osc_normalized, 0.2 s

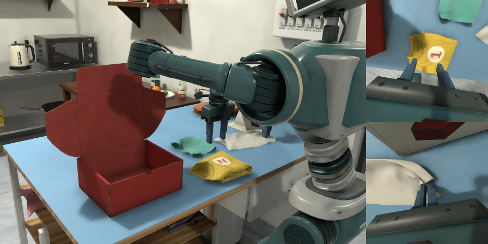R 428 -339 14, 1 6 -100, -2 -100 -6, 5. L 326 91 135, 4 -3 -100, -4 -100 3, 50. Base. Camera -428 869 570, 72 -60 -33, -63 -78 3

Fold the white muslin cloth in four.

[0.003, 0.000, 0.019, 0.000, 0.000, 0.000, 0.88, 0.000, 0.000, 0.000, 0.000, 0.000, 0.000, 0.09, 0.000, 0.000, 0.000]
